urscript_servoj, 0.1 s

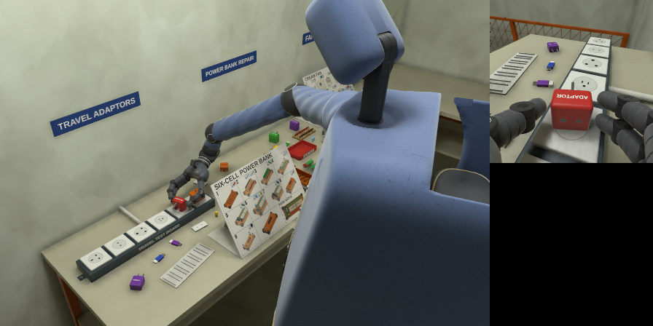R joints 64 56 -97 57 -40 67 110, 795 -479 88, 7 90 -42, 100 -8 -1, 61, tips 0 -42 177, 15 41 178, -15 41 178. Torso joints 921. Base. Camera -13 666 1134, 35 -77 -54, -91 -40 -1
servoj([1.1184, 0.9716, -1.6993, 0.9905, -0.6990, 1.1639, 1.9165])
rq_move(153)
set_thumb([0.000, -0.042, 0.177])
set_index([0.015, 0.041, 0.178])
set_middle([-0.015, 0.041, 0.178])
set_torso([0.921])
set_base([0.000, 0.000, 0.0000])

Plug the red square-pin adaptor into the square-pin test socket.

servoj([1.1140, 0.9690, -1.6970, 0.9877, -0.6973, 1.1606, 1.9156])
rq_move(152)
set_thumb([0.000, -0.043, 0.176])
set_middle([-0.015, 0.041, 0.179])
set_base([0.000, 0.000, 0.0002])
